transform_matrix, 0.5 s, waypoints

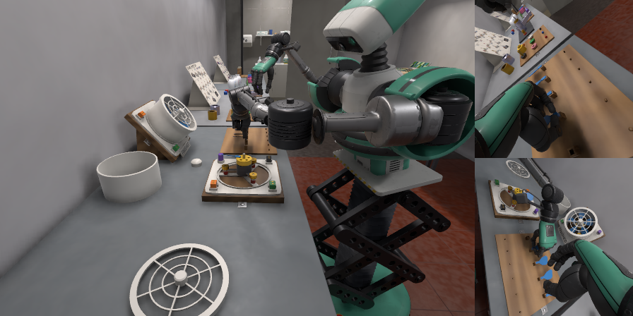R 305 -357 1053, 1 1 -100, 83 56 1, 26, tips 15 26 124, 24 67 125, 6 67 125, -10 41 66, -22 39 60. L 397 -256 884, 0 0 -100, 16 99 0, 0, tips 18 -36 106, 19 -55 107, 7 -44 65, -10 -42 58, -22 -41 52. Camera 523 656 1237, -9 -90 -43, -99 11 -1
right matrix: -0.558 0.830 0.008 0.305 0.830 0.558 0.006 -0.357 0.000 0.010 -1.000 1.053; gripper: 0.026; thumb: 0.015 0.026 0.124; index: 0.024 0.067 0.125; middle: 0.006 0.067 0.125; ring: -0.010 0.041 0.066; little: -0.022 0.039 0.060
left matrix: -0.986 0.164 -0.002 0.397 0.164 0.986 -0.002 -0.256 0.002 -0.002 -1.000 0.884; gripper: 0.000; thumb: 0.018 -0.036 0.106; index: 0.019 -0.055 0.107; middle: 0.007 -0.044 0.065; ring: -0.010 -0.042 0.058; little: -0.022 -0.041 0.052

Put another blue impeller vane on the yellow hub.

right thumb: 0.015 0.025 0.125; index: 0.024 0.068 0.125; little: -0.021 0.039 0.060
left matrix: -0.986 0.164 -0.003 0.397 0.164 0.986 -0.002 -0.256 0.002 -0.003 -1.000 0.908; thumb: 0.018 -0.039 0.105; index: 0.020 -0.052 0.106; ring: -0.011 -0.042 0.058; little: -0.021 -0.041 0.052
